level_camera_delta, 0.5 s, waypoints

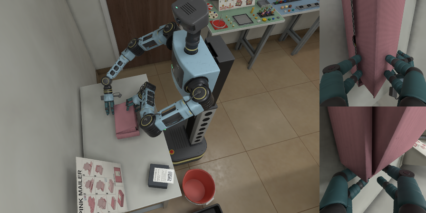R -359 1171 676, 7 67 -74, 15 -74 -65, 17, tips 18 -16 131, 19 17 131, -19 17 131, -19 -17 131. L -201 1115 681, -56 82 -12, -80 -58 -16, 47, tips 19 33 131, 19 -30 131, -19 -30 131, -19 33 131. Base. Camera 2016, -1 85 53, 100 1 0

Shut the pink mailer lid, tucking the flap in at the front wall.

R500500500500500500501t501499501i500500500m500500500r500500500 L512506502505500474519t499510500i500490500m500490500r500509500 B500500500
